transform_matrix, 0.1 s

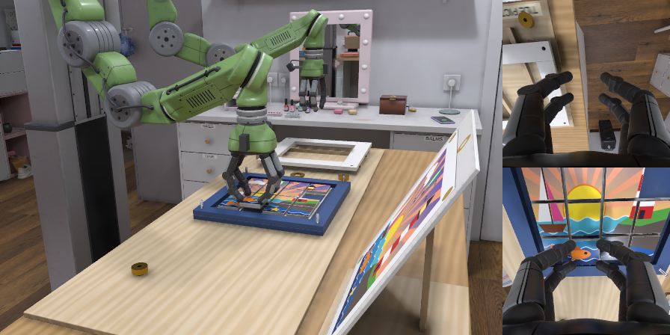R 534 -246 56, 0 0 -100, 100 0 0, 28, tips 18 -22 146, 18 22 146, -18 22 146, -18 -24 146. L 484 424 124, 0 0 -100, 10 100 0, 39, tips 18 27 147, 18 -28 146, -18 -28 146, -18 28 147. Base. Camera 884 -1132 400, -36 89 -29, 93 36 -3
right matrix: 0.004 1.000 0.003 0.534 1.000 -0.004 0.000 -0.246 0.000 0.003 -1.000 0.056; gripper: 0.028; thumb: 0.018 -0.022 0.146; index: 0.018 0.022 0.146; middle: -0.018 0.022 0.146; ring: -0.018 -0.024 0.146
left matrix: -0.995 0.099 -0.001 0.484 0.099 0.995 0.000 0.424 0.000 0.000 -1.000 0.124; gripper: 0.039; thumb: 0.018 0.027 0.147; index: 0.018 -0.028 0.146; middle: -0.018 -0.028 0.146; ring: -0.018 0.028 0.147
base: 0.000 0.000 0.000

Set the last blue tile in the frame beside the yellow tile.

right matrix: 0.012 1.000 0.002 0.534 1.000 -0.012 -0.001 -0.245 -0.001 0.002 -1.000 0.048; gripper: 0.013; thumb: 0.018 -0.006 0.140; index: 0.018 -0.001 0.136; middle: -0.018 -0.001 0.136; ring: -0.018 0.001 0.136
left matrix: -0.995 0.099 -0.001 0.484 0.099 0.995 -0.001 0.424 0.001 -0.001 -1.000 0.124; thumb: 0.018 0.028 0.146
